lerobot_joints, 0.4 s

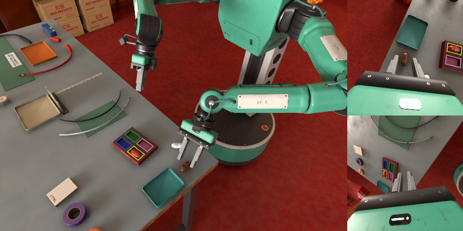R joints 96 10 -89 74 -101 74 -62, 727 61 133, 38 19 -91, -71 -57 -41, 14. L joints 89 52 -97 94 54 -67 72, 737 357 34, 56 19 -81, 33 -94 1, 38. Torso joints 501. Camera 987 644 652, -39 -56 -73, -82 58 -1
{"right_j1.pos": 95.8, "right_j2.pos": 10.5, "right_j3.pos": -89.0, "right_j4.pos": 74.3, "right_j5.pos": -100.7, "right_j6.pos": 73.8, "right_j7.pos": -62.2, "right_grip.pos": 13, "left_j1.pos": 89.1, "left_j2.pos": 51.7, "left_j3.pos": -96.9, "left_j4.pos": 94.5, "left_j5.pos": 54.3, "left_j6.pos": -67.3, "left_j7.pos": 71.6, "left_grip.pos": 35, "t1.pos": 500.6}

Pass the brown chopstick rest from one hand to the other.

{"right_j1.pos": 95.8, "right_j2.pos": 10.5, "right_j3.pos": -89.0, "right_j4.pos": 74.3, "right_j5.pos": -100.7, "right_j6.pos": 73.8, "right_j7.pos": -62.2, "right_grip.pos": 13, "left_j1.pos": 87.5, "left_j2.pos": 51.5, "left_j3.pos": -97.2, "left_j4.pos": 94.3, "left_j5.pos": 52.3, "left_j6.pos": -66.2, "left_j7.pos": 72.7, "left_grip.pos": 35, "t1.pos": 500.6}
